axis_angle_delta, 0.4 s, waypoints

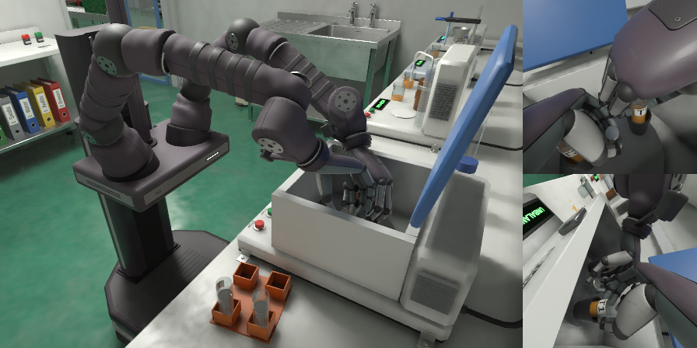R 771 -160 138, 41 -8 -91, 31 95 6, 22, tips 14 24 139, 21 61 141, 4 60 140, -12 56 136, -27 58 121. L 774 -102 96, -5 -40 -91, -99 16 -2, 21, tips 15 -24 139, 21 -59 140, 4 -61 141, -12 -56 136, -27 -59 121. Camera 930 -724 591, -46 71 -53, 84 54 -1

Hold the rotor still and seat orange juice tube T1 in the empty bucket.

right position: 0.0 -0.1 0.0; gripper: 0.7; thumb: 0.2 0.9 -0.2; index: 0.0 -0.7 -0.2; middle: 0.0 -0.4 -0.2; ring: 0.0 0.0 0.0
left position: 0.0 0.0 0.0; gripper: 0.6; thumb: 0.0 -0.9 -0.2; index: -0.1 0.3 -0.1; middle: 0.0 0.3 -0.1; ring: 0.0 0.0 0.0; little: 0.0 0.0 0.0
